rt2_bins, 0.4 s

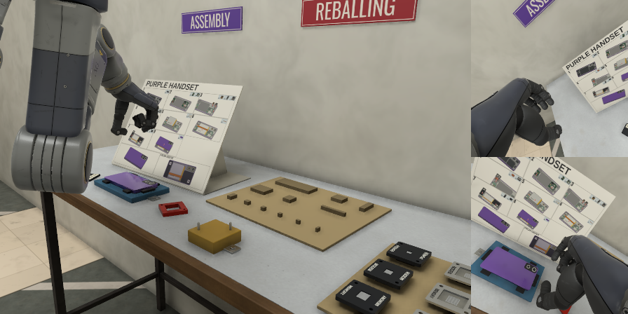R 360 -70 157, 6 16 -98, 94 -34 0, 25, tips 17 19 106, 17 74 108, 6 44 74, -10 40 66, -21 39 60. L 514 256 396, -1 0 -100, -96 26 1, 38, tips 15 -21 125, 21 -74 125, 4 -73 125, -13 -73 121, -28 -76 109. Base. Camera -350 -633 335, 89 38 -25, 40 -92 1

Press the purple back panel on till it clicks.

1 128 128 128 128 128 128 189 128 128 128 128 128 128 128 128 128 128 128 128 128 128 128 128 128 128 128 128 128 153 128 128 128 128 128 128 128 128 128 128 128 128 128 128 128 128 128 128
